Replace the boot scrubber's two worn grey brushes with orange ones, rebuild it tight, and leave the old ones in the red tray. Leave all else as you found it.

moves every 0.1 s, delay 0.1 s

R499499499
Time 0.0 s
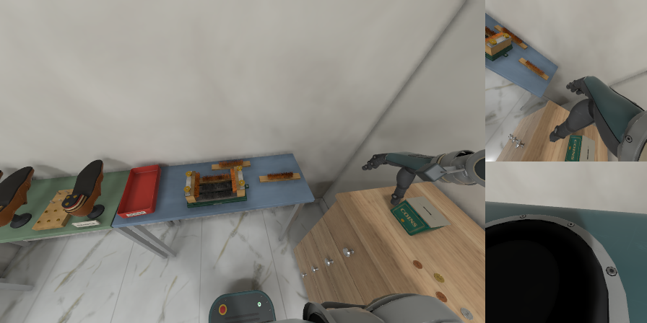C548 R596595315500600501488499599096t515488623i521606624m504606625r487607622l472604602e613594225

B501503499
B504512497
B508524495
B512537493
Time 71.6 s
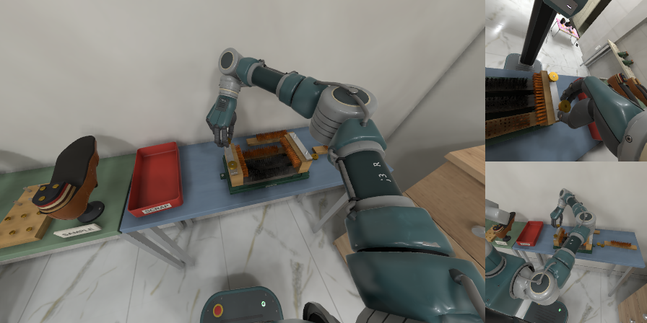C548 R485588353499600500461500408021t515529624i524565625m506566625r490543556l478542551e547545319

R499499499
hold
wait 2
R498499499
hold
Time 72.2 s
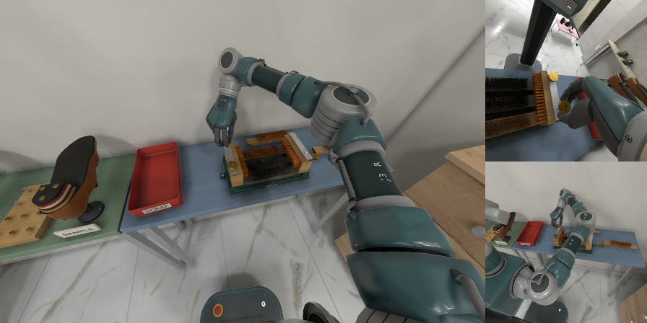C548 R485588353499600500461500408021t515529624i524565625m506566625r490543556l478542551e547544319

hold
hold
R501494501501507500500t501513497i499496499
R502490505501518500500t501512497m500493497
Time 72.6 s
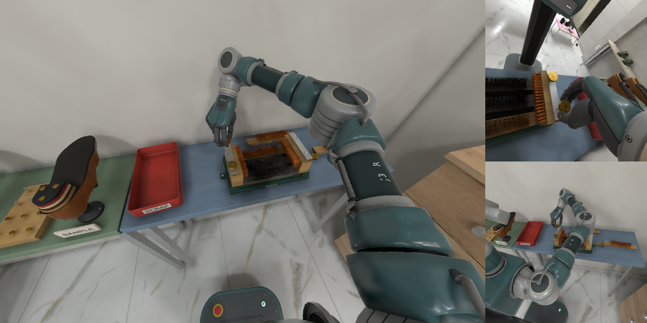C548 R485588353500600500460500408021t515529624i524565625m506566625r490543556l478542551e546544319

R505492512500534500500t501511497i499497499
R506499517500548500500m500493498e538499493
R508505521500556500500e545496489
R508508521500558501500t501512497i500496499e546496486
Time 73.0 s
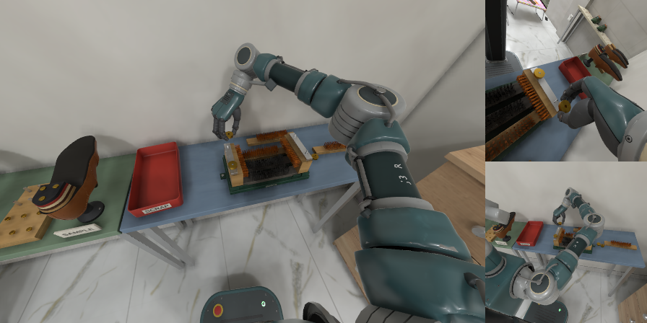C548 R487586359500600501419501441022t515529624i523565625m507566626r490543556l478542551e557544317

R507513521501558501500t501513497i500495499m499492497e541496485
R506515521501557500500m499491497e531490486
R505516519500553500500e520484488
R505516517501548501500e510479491
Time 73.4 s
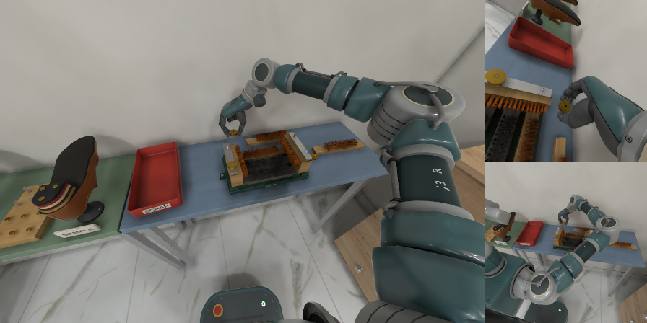C548 R490591368500600500402500519022t515529624i524565625m506566626r490543556l478542551e573540312

R505518516501544500500e499475494
R505520515501541500500e489474498
R504522514501538500500
R504527513501538499500e480492506
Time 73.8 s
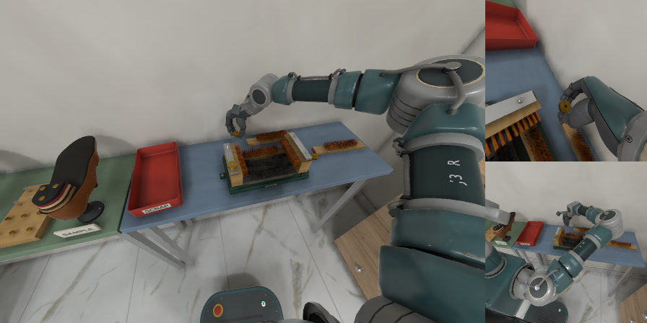C548 R492599375499600500431500572022t515529625i524565625m506566626r490543556l478542551e573531309

R504539514500539499500e481518513
R504545512500534500500
R502539507501520500500
R500525502501508499500
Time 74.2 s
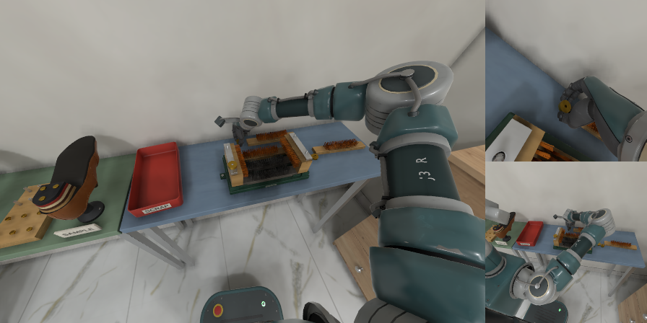C548 R494615381499600500473500596022t515529625i524565625m506566626r490543556l478542551e566534313

Rt501511497i499497499m500493497
R500503498t501509497i499498499m500494497
Rt501509498m500494498
Rt501510497i499496499
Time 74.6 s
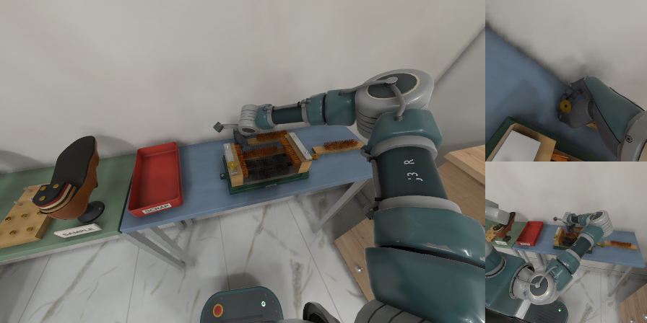C548 R494619381500600500476500597022t515529624i524565625m506566625r490543556l478542551e564537315

Rt501506499i500498500m500496499
Rt500501500i500499500m500499500
Rt500499500i500501500m500501500
R499502499t500499500i500502500m500502500
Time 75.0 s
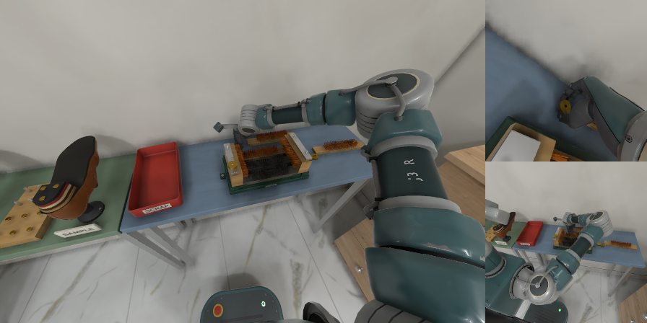C548 R494619381500600500476500597023t515528624i524566625m506567625r490543556l478542551e564537315

Rt500498500i500502500m500502500
Rt500497500i500503500m500503500
Rt500494500i500505500m500505500r500499502l500499502
Rt500493500i500506500m500505500r500499504l500499503
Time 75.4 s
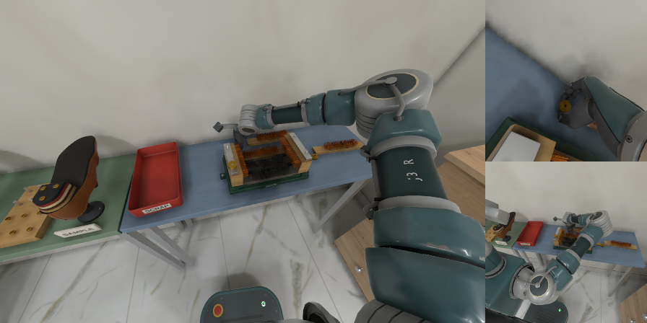C548 R494619382500600500476500597027t515527624i524568625m506569625r490543556l478542551e564537315

Rt500493500i500506500m500505500r500497505l501497504
Rt500494500i500505500r500499506l501499505
hold
Rt500499500r500500505l500500504
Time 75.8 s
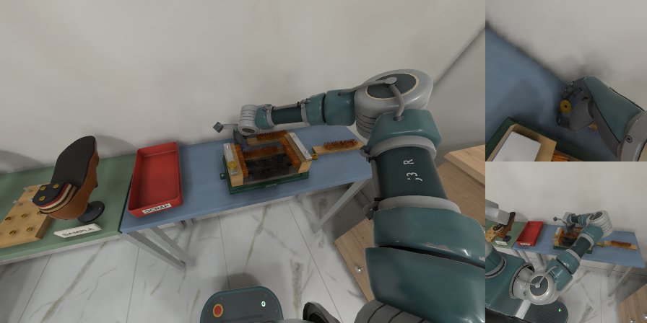C548 R494619382500600500476500597039t515520624i524574625m506574625r491540562l479539556e564537315

Rt500506500i500499500m500498500r500500502
Rt501512499i500496500m500496500r499500499l500500499
R500498499t501514498i499494500m500494499r500500497
R500489499t501512498i499494500m500495499r500500497l501501497
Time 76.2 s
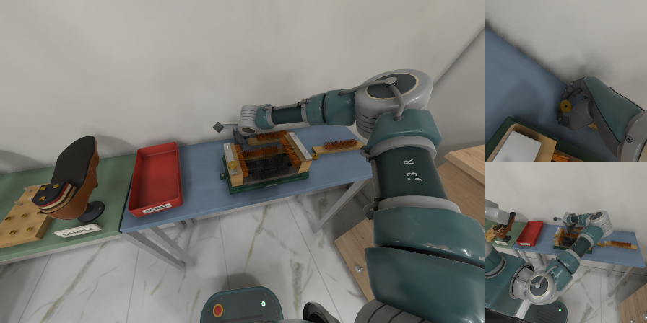C548 R494619382500600500476500597030t515526624i524572625m506571625r490540564l478539558e564537315

R500476498500501500500t499493501i500501501m500502501r500500502l500500502
R499460494501504500500t499489502r500500502l500500502e503477493
R498449489501509500500t499488502e501469491
R497445480500517500500t500496500r500500502l500500501e498465489
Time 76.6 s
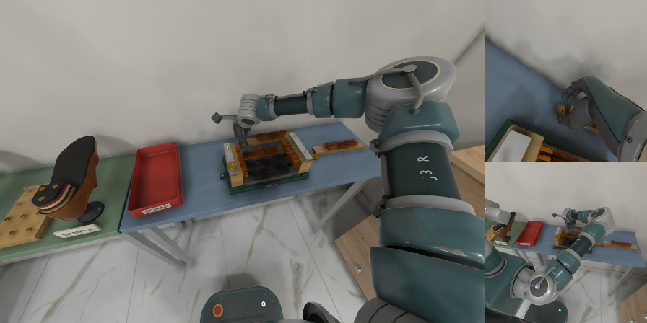C548 R494607380500600501480499598034t515523624i523572626m506572625r490540565l478540558e565532313

R496449470499527500500e490464489
R494457460499537499500t500502500e480464490
R493465452499544499500t500501500e470467492
R493475447500549499500e464472494
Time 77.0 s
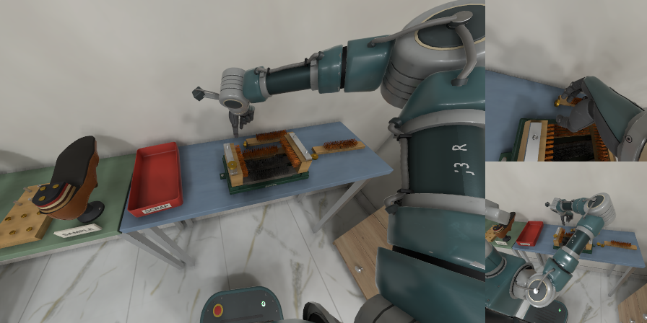C548 R493588367499600500522500597036t515521624i523572626m506572625r490540566l478540559e561517308

R494485445499551499500e460480496
R494494444499552499500e460488498
R494502446499551499500e463495501
R494509451499545499500e470501503
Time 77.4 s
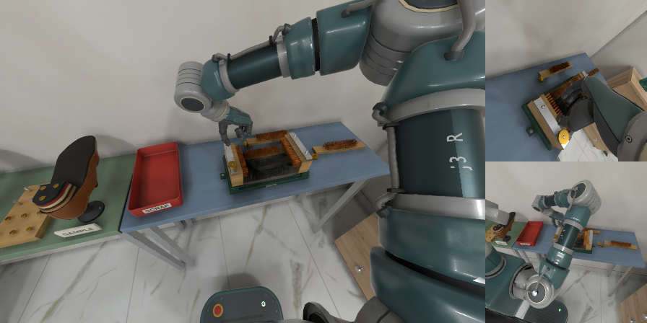C548 R491582345499600501581500558035t515522624i523572626m506572625r490540566l478540559e547507306

R495514461499535500500e478506505
R497517477499521500500
R499518489499510500500
R499518496
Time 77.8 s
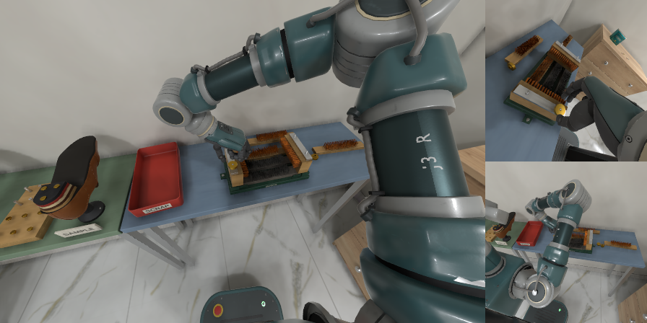C548 R490588332499600501598501520035t515521624i523572626m506572625r490540566l478540559e538508307

R499514498
R499508499
hold
hold
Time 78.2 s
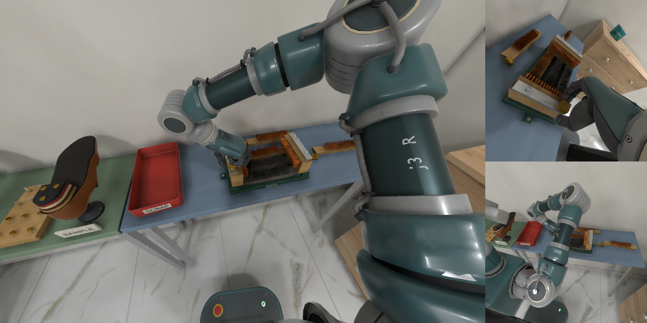C548 R490593331499600500598501518035t515521624i523572626m506572625r490540566l478540559e537512309

R499500498t500502500i500497500m500498500
Rt500505500i500494500m500495500
R499500498500498499500i500493500m500495500
R499500498500497499500t500505500m500495500
R499500498500493500500t500504500m500496500
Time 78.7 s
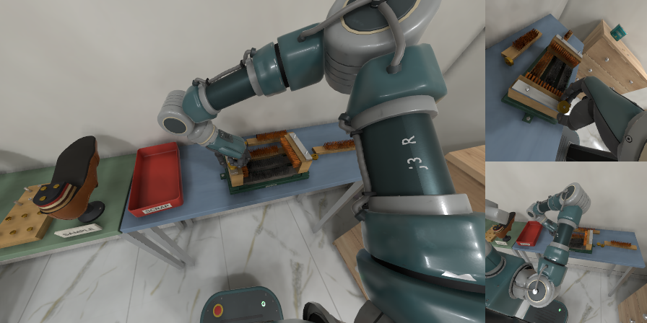C548 R490593331499600500598501519027t515525624i523567626m506568625r490540566l478540559e537512309

R499500498500487500500t500504499i500496499m500498499r500500499
R499500498500476500500t500510497i499492498m500495498r500500497l501500498
R499500499500466500500t500515496i499490497m500494497e515493495
R499500499500455500500t500515496m500493497r500500497l501500497
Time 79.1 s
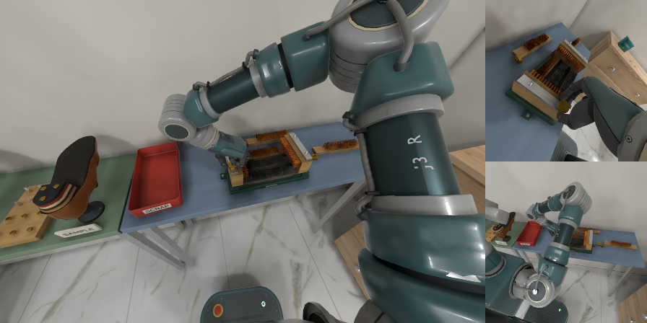C548 R490594331500600500593500538023t516527624i524565626m506566625r490540565l479540559e539511308

R499500498500448500500t500516495i499490497m500493497r500500497
R499499498500444501500r500500497l500500498e544497492
R500499498500443501500t501518495i498489497m500492497r500500497l500500498
R500500498501443500500t501520493i498488496m500491496r500500497l500501498e556508489
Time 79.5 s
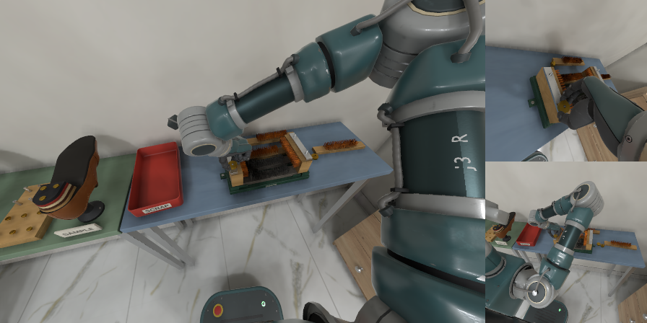C548 R490593331500600500546500589021t516528624i524564626m506565625r490540561l479540556e552508306

R499500498501443500500l500501498
R499499498500444500500r500501497l500501498e555517485
R500500499500446501500t502519494l500501498e546513483
R500500499500453501500
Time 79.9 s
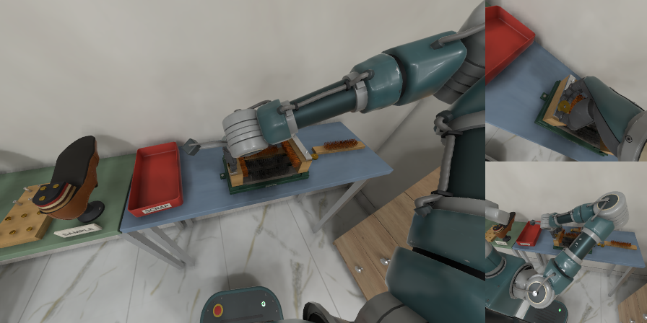C548 R490593331500600500467500594021t515529624i524564625m506566625r490540558l479541553e574513301

R500500499500461500500r499501499l500501499
R499500499500466500500
R499499499500467501500e517526501
R499499499500467501500r500502499e518538506
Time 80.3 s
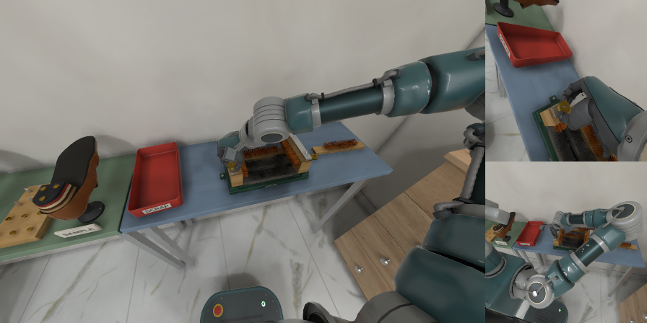C548 R490594331500600501419500559021t515529624i524564625m506566624r490542557l478542551e584516297

R500499499500465500500
R499500499500463500500
R499500499500459500500
R499500499500454500500
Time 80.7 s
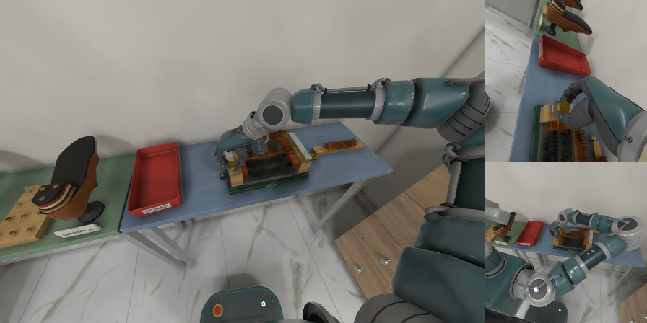C548 R490593331500600501401500514021t515528624i524563625m506565624r490543556l478542551e589531300

R499500499500449500500e476524522
R499500499500447500500
R498499499500461500500
R498499499500482500500
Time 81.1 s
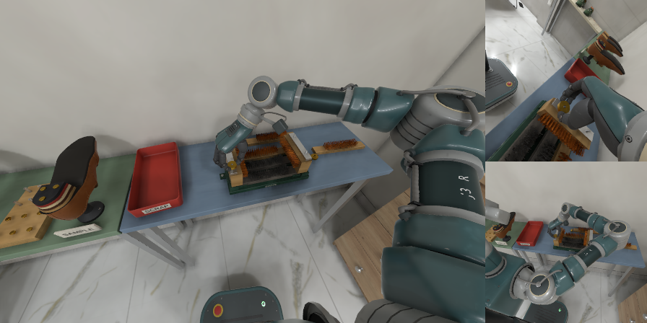C548 R490593331500600500415500447021t515528624i524563625m506565624r490543556l478542551e580541308

R499499498501496500500
hold
Rt502518494i498491497m500493498
R499499499500504500500t501508498i499496499m500497499
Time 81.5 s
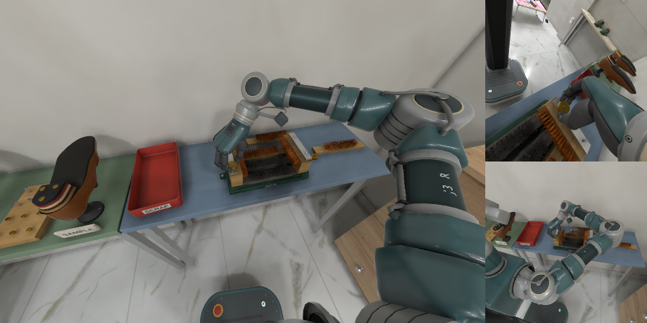C548 R490593331499600500424499435021t516528624i524563625m506565624r490543556l478542551e577543310

R499499499500509500500t500499500i500501500m500500499e506495496
R499499499501525499500m500501500
R499499499501541499500t501499500i500502500m500502500
R500499498500535500500t501499500i500502500m500502500e522489484
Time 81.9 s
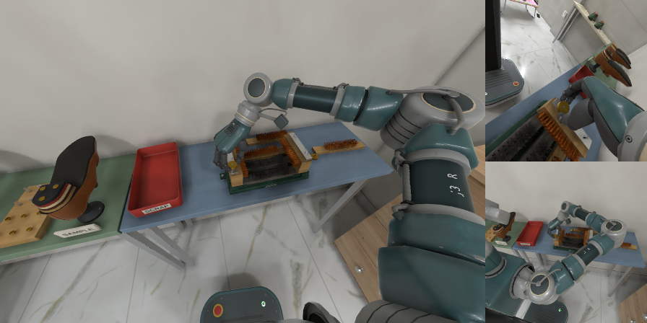C548 R490593331499600500415500448024t515526624i524564625m507566624r490543556l478542551e580540308

R500499499500516501500t501497500i500503500m500503500
Rt500498500
hold
R498500499i500503500r500498504l501498503
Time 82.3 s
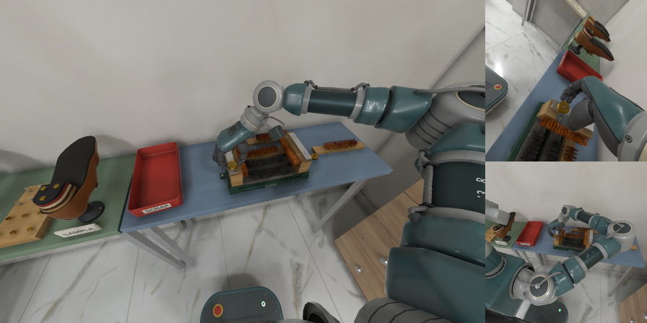C548 R490593331499600501403499476030t516524624i524567625m507569625r490543556l478542551e586538305

R491501503502500494500r500499503l500499503
R481503508503500488500m500501500r500498507l500498505
R475503507503499488500t499500500m500501501r500499504l500499503
R475502499502499493500r500500503e470489512
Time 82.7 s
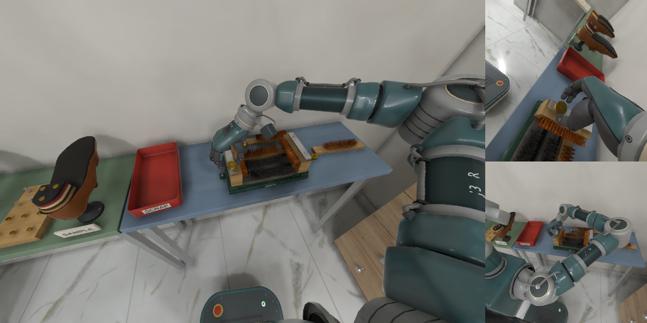C548 R487594333507600503403507477035t516520625i524570625m507570625r490541560l478540555e579535308

R481500488501500497500r500500502l501500502e483491505
R488499480t502508500r500500502e495492500
R499500477t505507500
R510500478t509505500l500500501
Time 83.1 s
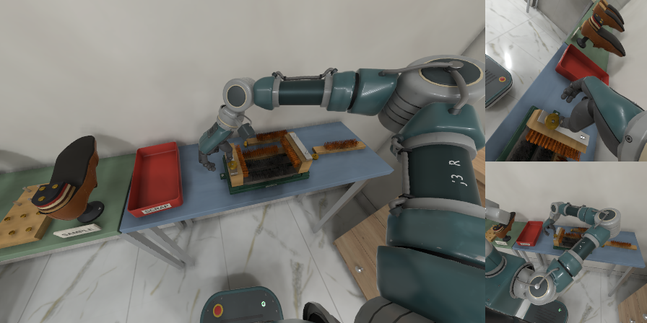C548 R480594330514599504404514476033t508522624i524570625m507571626r490541564l479540558e572530310

R518500487t509500501
R521501497t506496501
R516501509t502495501
R509501517t499493501
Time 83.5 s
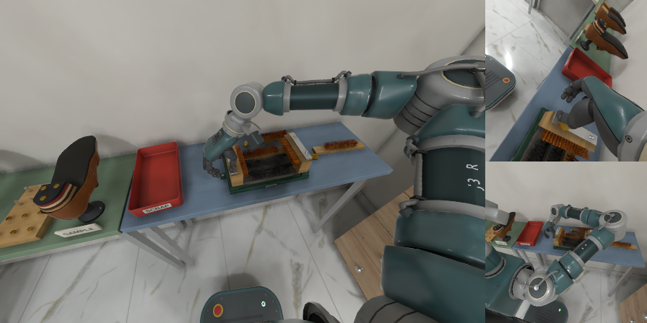C548 R485594326513599504404514476026t519529624i524570625m507571626r490541565l478540559e578531308

R499500519t497495500
R490500518t493496500e487500507
R482499510t492500500
R478499500t493504499
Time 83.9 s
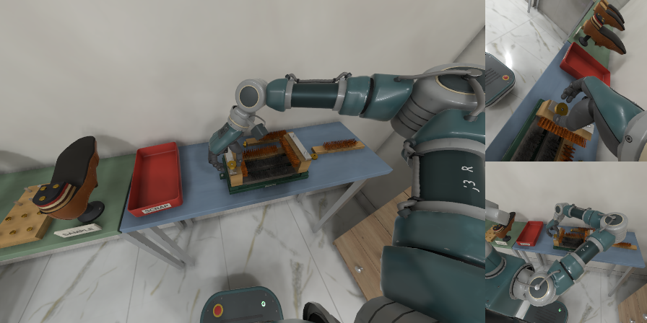C548 R486594333514599504404514477038t520518625i524570625m507571626r490541565l478540559e576532309

R481499488t495507499
R487499480t499509499
R498499477t504509499
R508499478t509507500
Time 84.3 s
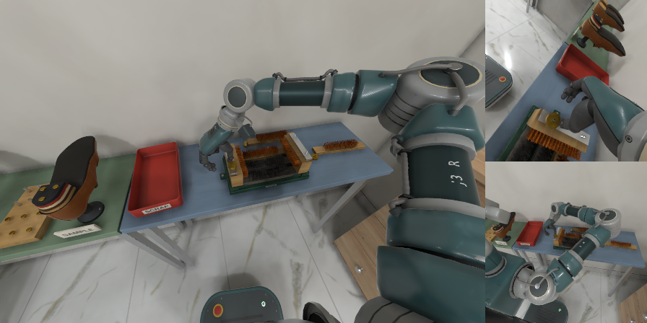C548 R480594330514599504404514476036t506520624i524570625m507571626r490541565l478540559e572531310

R517500485t513502501e517498491
R521501496t511496502
R518502508t507493502
R511501517t502490502
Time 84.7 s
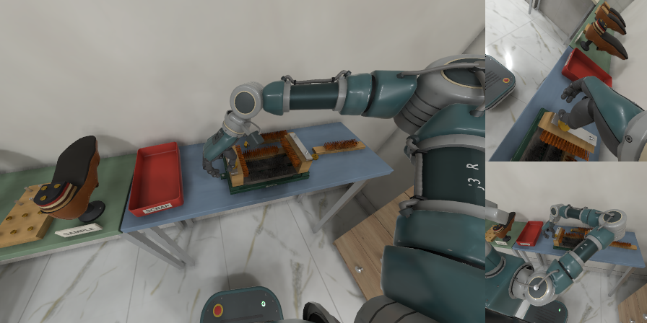C548 R485594326513599505404514476023t517532622i524570625m507571626r490541565l478540559e578530308

R499500520t498490502
R489500518t494492501
R481500510t492497500
R478500500t492503499e483497507
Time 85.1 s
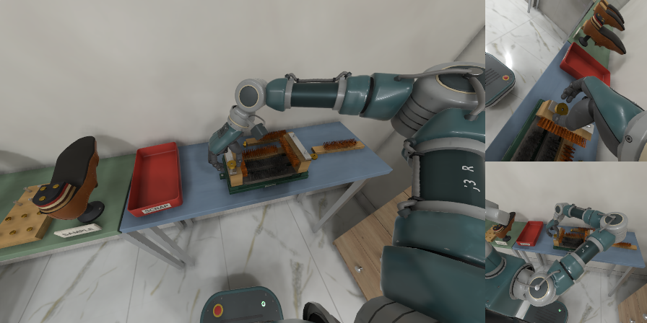C548 R486594333514599504404514477038t522517625i524570625m507570626r490541565l478540559e576532309

R481499489t494508499e487494504
R487499480t498511499
R498499476t503512499
R509499477t509510500
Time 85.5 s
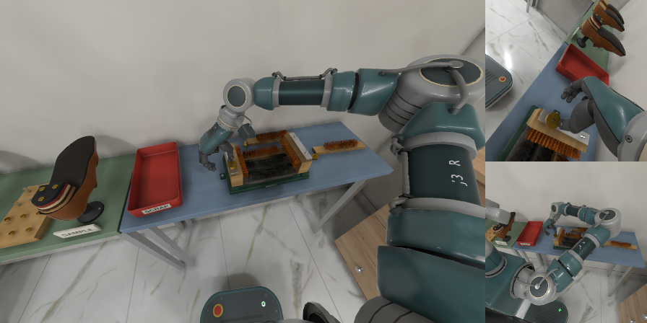C548 R480594330514599504404514476038t506517624i524570625m507570626r490541565l478540559e572530310

R517500485t514504501
R521501496t512497502
R518502509t508493502
R511501517t503491502e504504499
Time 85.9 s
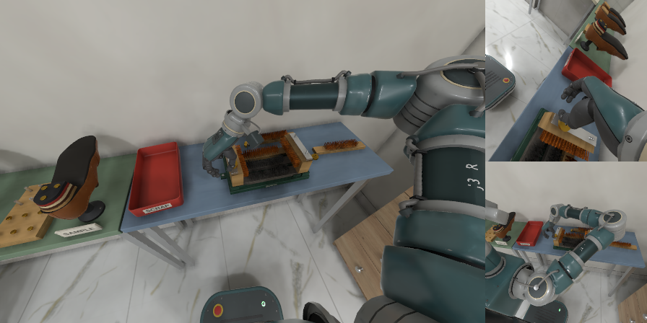C548 R485594326514599505404514476023t518533623i524570625m507570626r490541565l478540559e578531308

R499501520t498491502e494502504
R489500518t494492501e487500507
R482500510
R478499500t491503499
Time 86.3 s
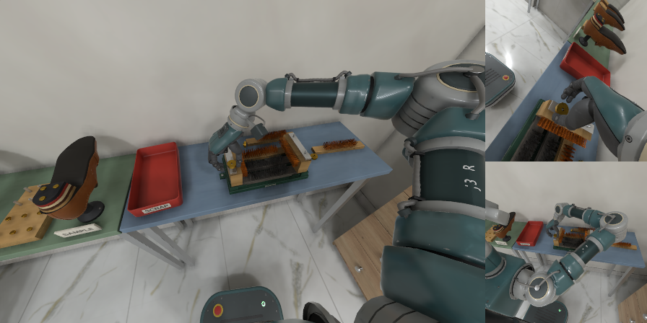C548 R486594333514599504404514477038t524518625i524570625m507570626r490541565l478540559e576531309

R480499489t493508499
R486499480t497512499
R497499476t503513499
R508499477t509511500
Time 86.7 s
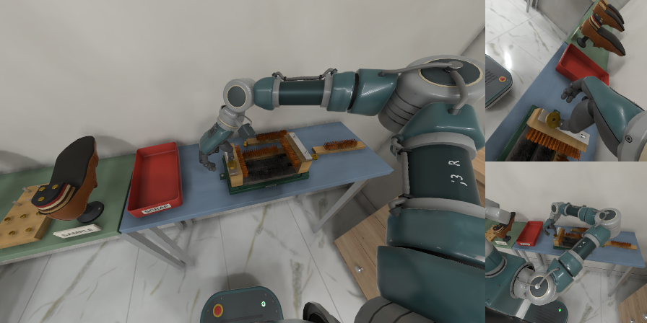C548 R480594330514599504404514476039t506517624i524570625m507570626r490541565l478540559e572530310

R518500485t511504500
R522501497t508498501e518502491
R517501509t504495501e511503495
R509501517t500494501e504503499
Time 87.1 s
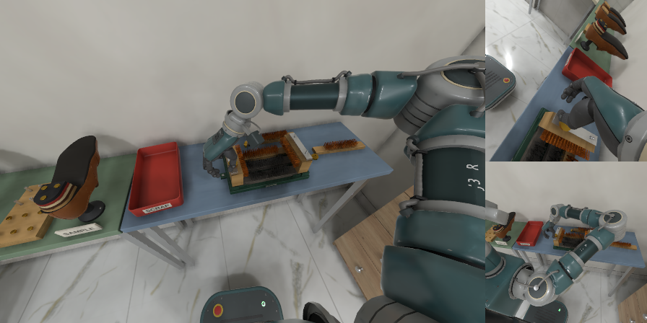C548 R486594326514599505404514476025t518530623i524570625m507570626r490541565l478540559e578530308

R498501519t498495501e494505505
R489500518t495497500e487504508
R481500509t495501500
R478500498t496504500
